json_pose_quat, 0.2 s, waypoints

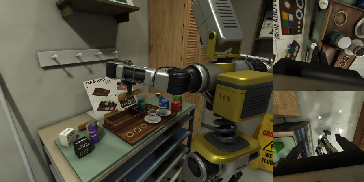R 289 -369 197, 0 0 -100, -81 -58 0, 110. L 518 295 170, 1 0 -100, -90 -44 0, 4. Base. Camera -416 545 501, 90 -30 -31, -32 -95 -4
{"right": {"position": [0.289, -0.369, 0.197], "rotation": [0.001, 0.889, -0.457, 0.002], "gripper": 0.110}, "left": {"position": [0.518, 0.295, 0.170], "rotation": [0.001, -0.849, 0.529, -0.002], "gripper": 0.004}, "base": [0.000, 0.000, 0.000]}

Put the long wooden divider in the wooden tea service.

{"left": {"position": [0.472, 0.324, 0.206], "rotation": [-0.001, -0.849, 0.529, 0.001]}}
